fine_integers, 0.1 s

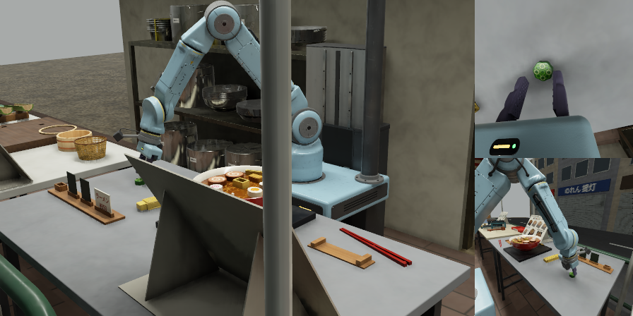R 496 -259 37, 36 -9 -93, -23 -97 1, 41. Base. Camera 1309 1106 540, -64 -72 -29, -74 67 -3
49576,-25868,3740,30150,-3522,5825,4065,0,0,0

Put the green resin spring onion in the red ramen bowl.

50207,-26110,2239,30431,-2215,5884,4065,-2,3,0
